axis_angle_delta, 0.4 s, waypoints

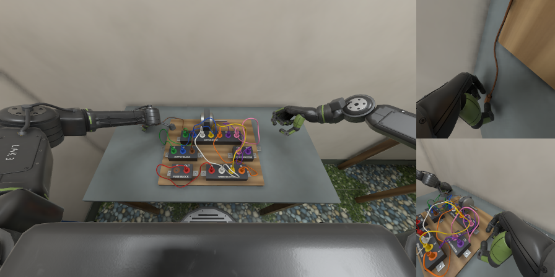R 429 -263 151, -25 54 -80, 91 40 -1, 12, tips 17 28 106, 17 66 108, 6 44 74, -10 41 66, -21 39 60. L 561 333 9, -6 62 -78, -100 -3 6, 12, tips 18 -28 106, 17 -66 108, 7 -44 74, -10 -41 66, -21 -39 60. Base. Head 0 56. Camera 94 -1 586, 56 0 -83, 0 -100 0

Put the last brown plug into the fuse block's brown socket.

right gripper: 1.2; thumb: -0.1 -0.1 0.0; index: -0.1 0.0 0.0; middle: 0.0 0.0 0.0; ring: 0.0 0.0 0.0; little: 0.0 0.0 0.0
left position: 0.0 0.0 -1.1; gripper: 1.2; thumb: 0.0 0.1 0.1; index: 0.0 0.0 0.0; middle: 0.0 0.0 0.0; ring: 0.0 0.0 -0.1; little: 0.0 0.0 0.0
base: 0.0 0.0 0.0
head: 0.0 -0.2
